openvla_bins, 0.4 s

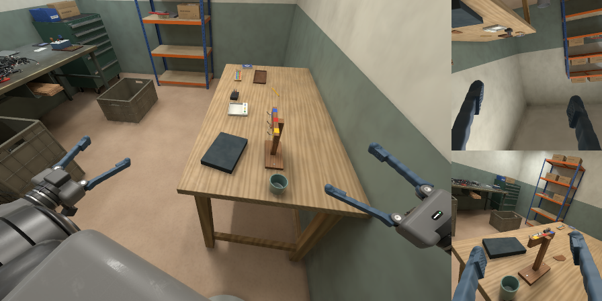R 285 43 410, -52 -55 65, 75 -66 4, 124. L -355 5 544, 34 -61 71, -88 -47 3, 124. Camera 1430, 0 -71 -70

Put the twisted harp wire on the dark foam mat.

128 128 128 128 128 128 255 139 123 133 127 143 127 230
